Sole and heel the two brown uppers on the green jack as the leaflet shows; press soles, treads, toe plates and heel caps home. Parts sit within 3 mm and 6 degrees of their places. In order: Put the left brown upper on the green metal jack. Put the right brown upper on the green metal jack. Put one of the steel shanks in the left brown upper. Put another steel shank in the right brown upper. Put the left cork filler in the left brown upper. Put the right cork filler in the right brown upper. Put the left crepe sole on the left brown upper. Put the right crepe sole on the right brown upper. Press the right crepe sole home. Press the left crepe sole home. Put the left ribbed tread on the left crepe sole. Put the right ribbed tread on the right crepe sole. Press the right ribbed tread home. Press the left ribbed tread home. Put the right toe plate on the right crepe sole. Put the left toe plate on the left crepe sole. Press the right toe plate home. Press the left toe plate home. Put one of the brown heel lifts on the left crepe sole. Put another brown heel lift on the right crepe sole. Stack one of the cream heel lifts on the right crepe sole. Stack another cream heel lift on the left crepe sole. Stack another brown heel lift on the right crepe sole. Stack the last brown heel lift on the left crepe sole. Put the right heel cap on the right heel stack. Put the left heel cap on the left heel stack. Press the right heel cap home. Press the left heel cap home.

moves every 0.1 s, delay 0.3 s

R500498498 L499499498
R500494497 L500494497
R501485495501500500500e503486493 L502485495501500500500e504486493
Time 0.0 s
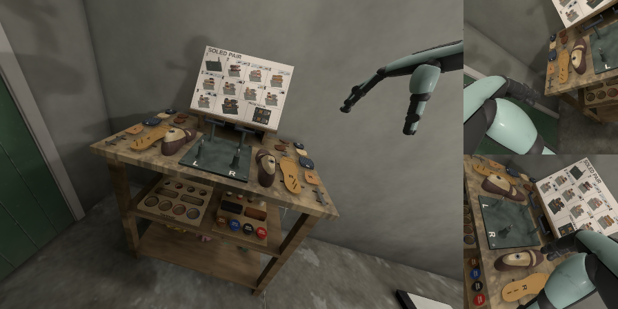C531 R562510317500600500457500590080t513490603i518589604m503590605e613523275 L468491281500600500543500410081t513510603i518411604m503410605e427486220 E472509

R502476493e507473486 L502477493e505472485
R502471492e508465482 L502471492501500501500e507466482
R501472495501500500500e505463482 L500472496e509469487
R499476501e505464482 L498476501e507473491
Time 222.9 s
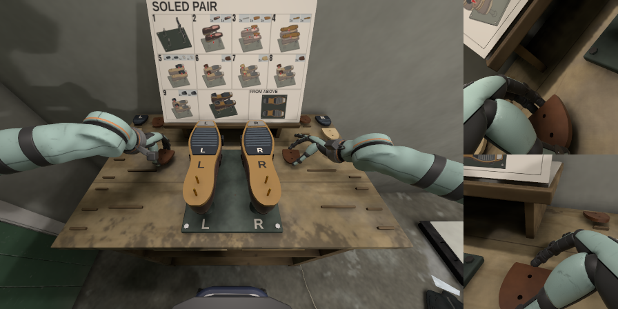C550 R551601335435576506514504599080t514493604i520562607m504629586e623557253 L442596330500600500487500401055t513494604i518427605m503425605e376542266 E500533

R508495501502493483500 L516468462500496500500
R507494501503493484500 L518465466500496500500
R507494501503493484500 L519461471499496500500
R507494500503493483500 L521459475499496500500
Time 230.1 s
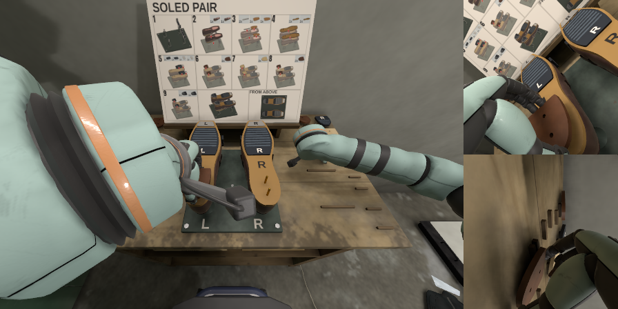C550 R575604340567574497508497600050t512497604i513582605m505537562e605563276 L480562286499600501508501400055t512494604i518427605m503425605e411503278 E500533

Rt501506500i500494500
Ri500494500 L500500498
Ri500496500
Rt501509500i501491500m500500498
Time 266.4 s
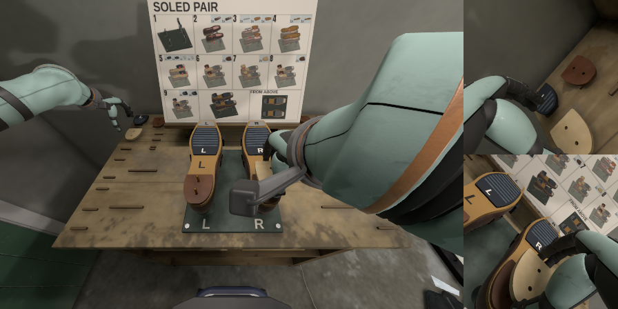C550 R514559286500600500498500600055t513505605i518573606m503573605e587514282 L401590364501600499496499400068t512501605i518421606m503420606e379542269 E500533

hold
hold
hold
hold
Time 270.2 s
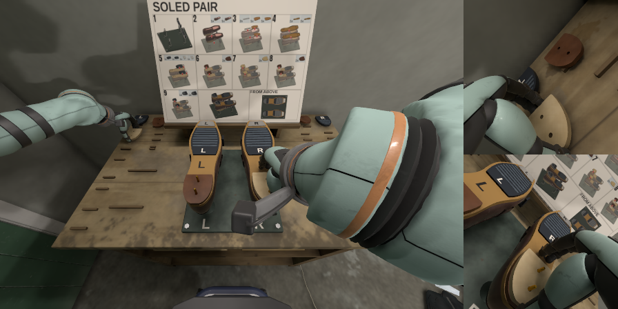C550 R514566286499600500496500600080t513492604i518586605m504587606e586519284 L402603363500600500500500400055t513495605i518428606m503427605e379547270 E500533

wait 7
R501497499
R501490499
R502482500e504496496
R510479509e515503493
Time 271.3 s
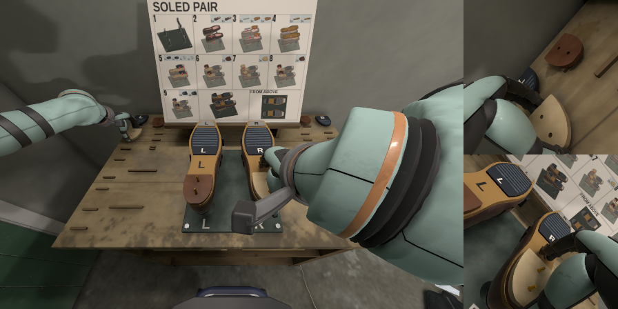C550 R514566286499600500496500600080t513489603i518587605m504590605e586519284 L402603363500600500500500400055t513495605i518428606m503427605e379547270 E500533

R519479519e527511490
R529484527e534521488
R535489532500499500500e535528486 Le502503503
R537495534
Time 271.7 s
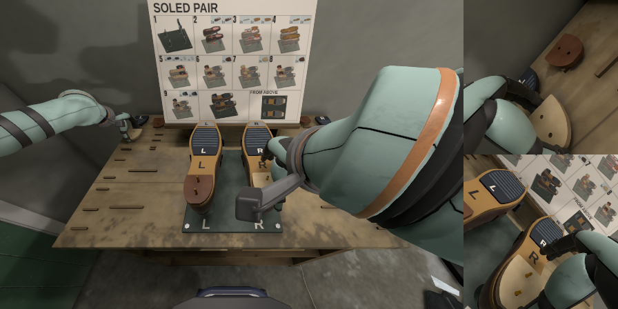C550 R515560288499600500496500600080t513489603i518587605m504590605e589518282 L402604363500600500500500400055t513495605i518428606m503427605e379547270 E500533

R537500534
R535506534501499499500
R534509535
R533513536e513531492
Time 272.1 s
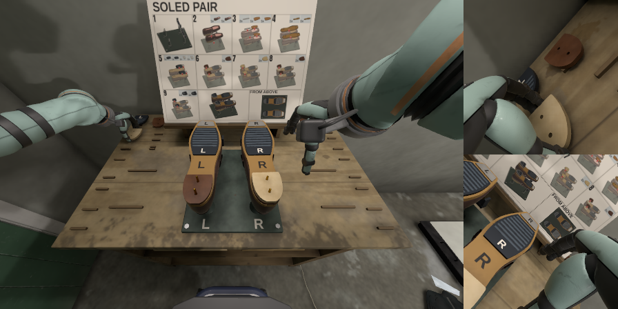C550 R529555302499600499495501600080t513489603i518587605m504590605e604527275 L401603363500600500500500400055t513495605i518428606m503427605e379548270 E500533

R531515536501499500500
R529517536
R528518537
R526518537501499500500
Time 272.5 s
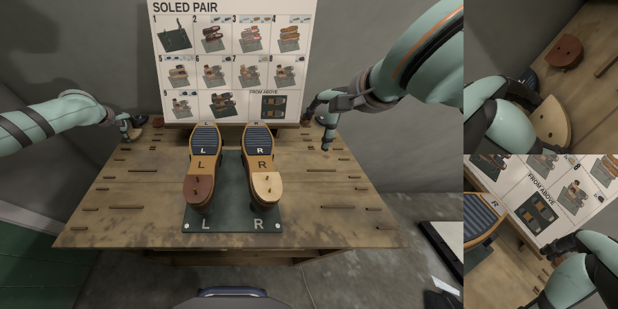C550 R544560318500600499494501600080t513489603i518587605m504590605e612540270 L402603363500600500500500400055t513495605i518428606m503427605e379548270 E500533

R525519537
R523520538
R522520539501499499500
R520520540
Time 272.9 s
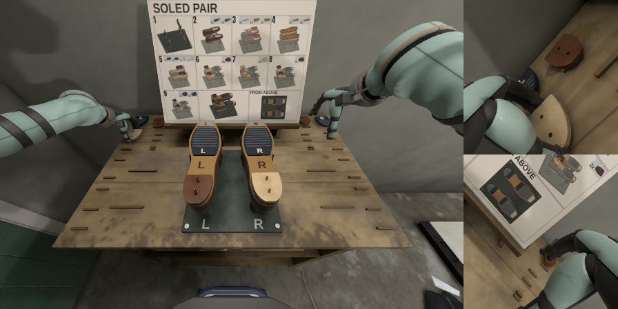C550 R557568334499600499493501600080t513489603i518587605m504590605e614550268 L401604363500600500500500400055t513495605i518428606m503427605e379548270 E500533

R518520541501499500500
R517520541
R515520541
R511520539501499500500
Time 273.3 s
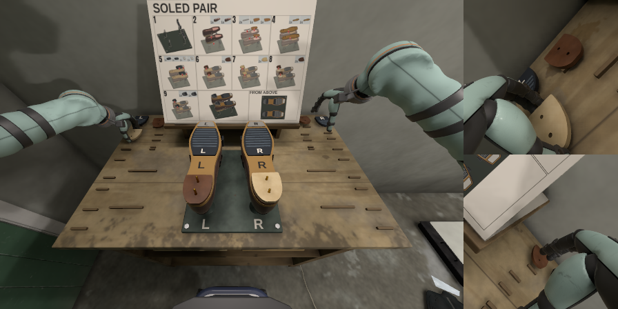C550 R568577352500600499491501600080t513489603i518587605m504590605e611558272 L401604363500600500500500400055t513495605i518428606m503427605e379548270 E500533

R508519534
R504516523
R501512513
R499506505
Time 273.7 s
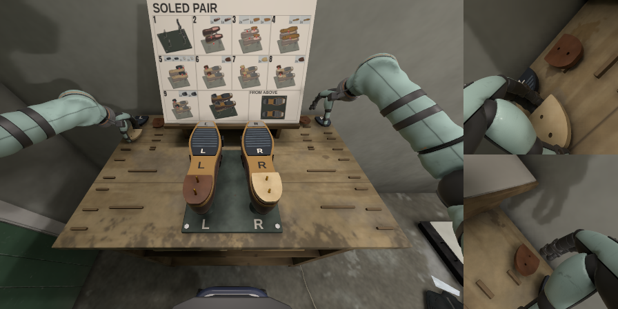C550 R576587370499600499490501600080t513489603i518587605m504590605e601563280 L401604363499600500500500400055t513495605i518428606m503427605e378548270 E500533

hold
R499498499501500499500
hold
hold
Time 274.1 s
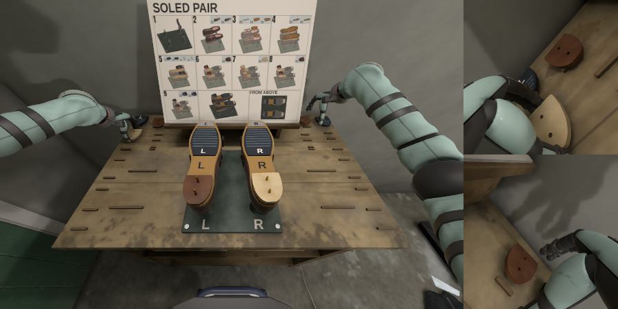C550 R578593377499600499490501599080t513489603i518587605m504590605e596564283 L401604363500600500500500400055t513495605i518428606m503427605e379548270 E500533

hold
hold
R499498498
L500498498
R499498498
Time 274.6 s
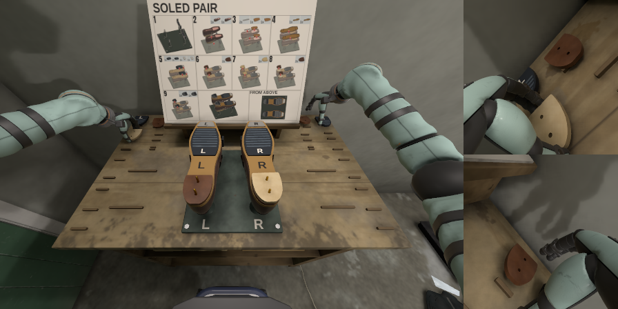C550 R577593377500600500490500599080t513489603i518587605m504590605e596564283 L401604363500600500500500400055t513495605i518428606m503427605e379548270 E500533

hold
hold
hold
R497505504 L500491499
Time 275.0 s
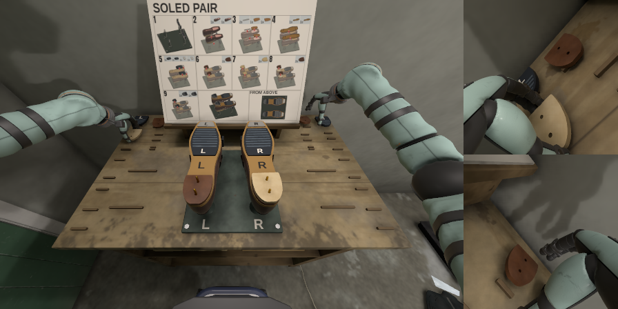C550 R577593377500600500490500599080t513489603i518587605m504590605e596564283 L401604363500600500500500400055t513495605i518428606m503427605e378548269 E500533

R494513509500499501500 L501483498
R494516510 L505476495
R496517507 L510473490
R497516502 L519471481
R499514498 L528471472
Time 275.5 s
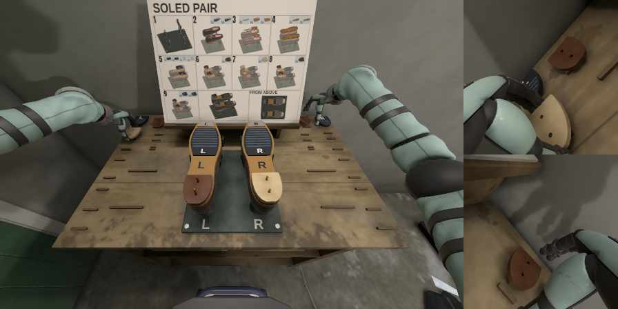C550 R576596379500600500489500599080t513489603i518587605m504590605e593565285 L401600363500600500500500400055t513495605i518428606m503427605e378546269 E500533

R501506494499500500500 L533473467m501506499
R502498489497500499500 L535475466
R502496487495500499500 L536477466
R502495488495500500500 L536478466
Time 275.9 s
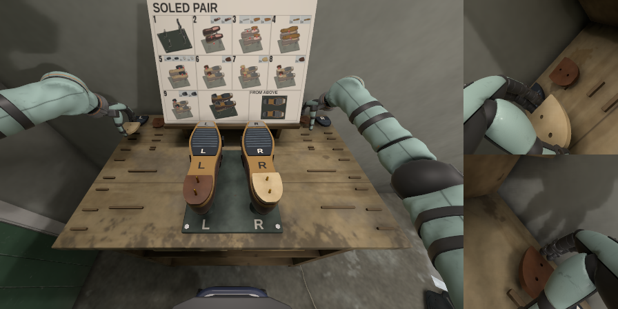C550 R574604382500600500489500599080t513489603i518587605m504590605e590568286 L409589355499600501500501400055t513495605i518428606m503427605e376540265 E500533

R501496493497500500500i500501500 L536478466
R501498497500500500500 L536477465
R499500503504500500500i500502499 L536477465e505486503
R499501508507500501500i500501500 L535477465
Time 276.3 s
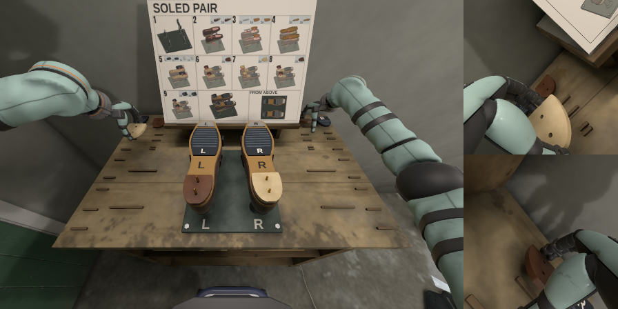C550 R575603377500600494489506599080t513489603i518588605m504590605e592567285 L424579341499600501500501400055t513495605i518428606m504428605e374534261 E500533

R499500506505500501500 L536477465
L536478465
Ri500499500 L536479465
L537480465499501499500
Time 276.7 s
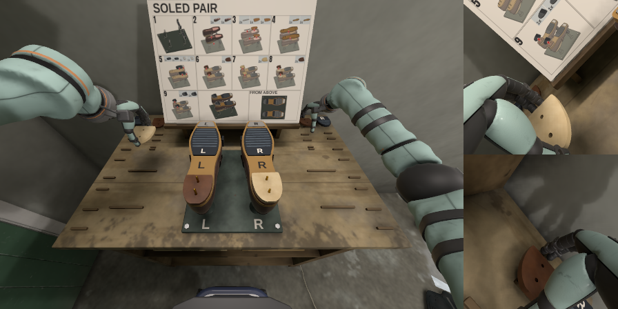C550 R575603379500600498489502599080t513489603i518589604m504590605e592568285 L439570326499600501500501400055t513495605i518428606m504428605e376528261 E500533

L538482464
L538485464
L539488464
L539491464
